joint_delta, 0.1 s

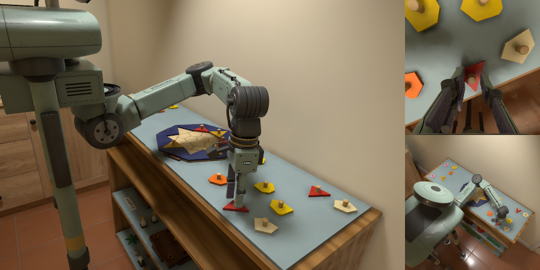R joints -6 106 79 117 -110 -93 -87, 463 -341 46, 0 0 -100, -43 -90 0, 26. Torso joints 599. Base. Camera 71 -745 457, 52 75 -41, 84 -55 5

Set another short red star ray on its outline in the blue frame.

R500494507505508505496474 B500500500
